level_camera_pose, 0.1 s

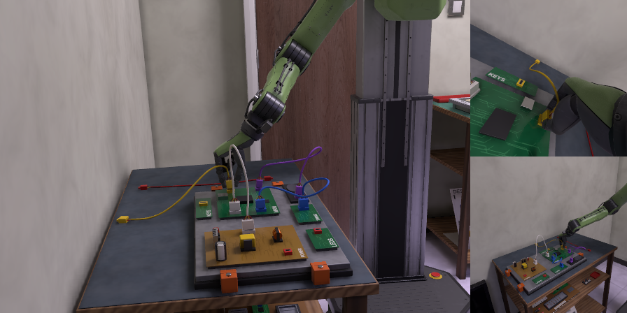R -38 429 1282, -4 100 -6, -100 -3 9, 5, tips 11 32 124, 16 59 127, 6 45 62, -10 43 56. Base. Camera 1271, -1 27 96, 100 5 0
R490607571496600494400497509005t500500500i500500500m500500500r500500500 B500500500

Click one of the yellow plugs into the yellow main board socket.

R491608570497600497400497505000t507528490i506471487
